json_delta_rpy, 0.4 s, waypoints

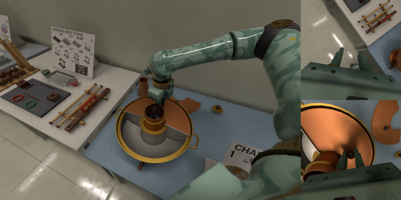R 443 -251 200, 0 -4 -100, 39 -92 3, 21. L 447 337 323, 46 -9 -88, -18 -98 0, 44. Base. Head -28 47. Camera 140 -37 626, 60 -32 -73, -47 -88 0

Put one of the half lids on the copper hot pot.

{"right": {"position": {"x": 0.6, "y": -1.0, "z": -2.5}, "rotation": {"roll": 1.4, "pitch": 0.9, "yaw": 0.0}, "grip": 0.00}, "left": {"position": {"x": -0.3, "y": -0.1, "z": 0.1}}, "head": {"pan": 0.1, "tilt": -0.1}}
